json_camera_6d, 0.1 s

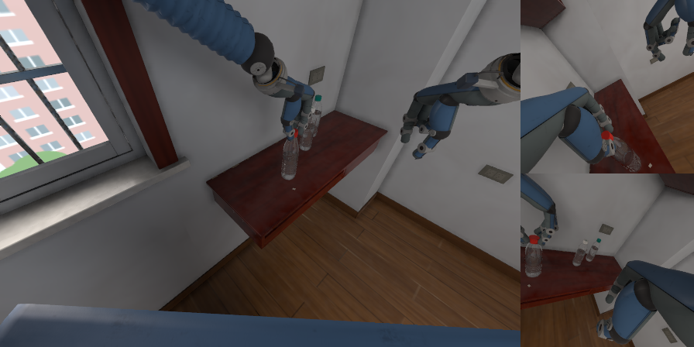R 452 -90 609, 0 73 68, 4 -68 73, 29, tips 27 37 198, 27 112 200, 11 70 120, -18 65 106. L 119 -148 716, 6 68 73, -64 59 -49, 19, tips 27 -51 198, 37 -96 200, 6 -96 200, -22 -91 194. Camera 1439, 0 -73 -69
{"right": {"position": [0.452, -0.090, 0.609], "rotation": [-0.999, -0.030, 0.033, 0.045, -0.683, 0.729], "gripper": 0.029, "thumb": [0.027, 0.037, 0.198], "index": [0.027, 0.112, 0.200], "middle": [0.011, 0.070, 0.120], "ring": [-0.018, 0.065, 0.106]}, "left": {"position": [0.119, -0.148, 0.716], "rotation": [0.769, 0.434, -0.470, -0.636, 0.593, -0.493], "gripper": 0.019, "thumb": [0.027, -0.051, 0.198], "index": [0.037, -0.096, 0.200], "middle": [0.006, -0.096, 0.200], "ring": [-0.022, -0.091, 0.194]}}

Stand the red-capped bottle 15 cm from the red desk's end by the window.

{"right": {"position": [0.452, -0.090, 0.609], "rotation": [-0.999, -0.029, 0.035, 0.045, -0.685, 0.727], "gripper": 0.028, "thumb": [0.027, 0.037, 0.198], "index": [0.027, 0.113, 0.200], "middle": [0.011, 0.070, 0.120], "ring": [-0.019, 0.065, 0.106]}, "left": {"position": [0.064, -0.129, 0.697], "rotation": [0.801, 0.407, -0.439, -0.597, 0.605, -0.527], "gripper": 0.004, "thumb": [0.029, -0.074, 0.191], "index": [0.036, -0.082, 0.195], "middle": [0.007, -0.089, 0.197], "ring": [-0.022, -0.091, 0.194]}}
